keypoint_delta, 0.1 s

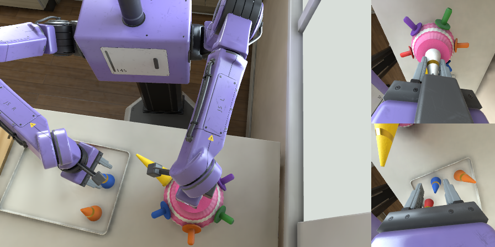R -247 784 165, 21 98 -7, -41 2 -91, 50. L 13 710 111, 1 100 -1, -41 0 -91, 33. Base. Camera 927, -1 93 38, 100 1 0

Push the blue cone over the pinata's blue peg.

R505498498463506507460504518 L500499500496501515503500489 B500500500
